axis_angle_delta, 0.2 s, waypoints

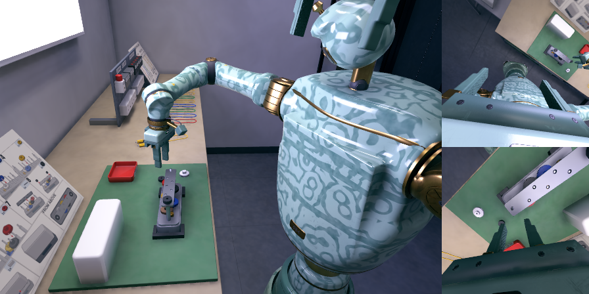R 412 -379 151, 1 0 -100, 69 72 0, 38. L 298 107 595, 17 0 -99, 0 -100 0, 110. Base. Camera 594 389 631, -40 -78 -48, -90 44 4

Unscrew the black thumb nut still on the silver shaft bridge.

right position: 1.0 4.9 0.3; rotation: 0.02 -0.01 -1.00 22.5
left position: 0.0 0.0 0.0
base: 0.0 0.0 0.0
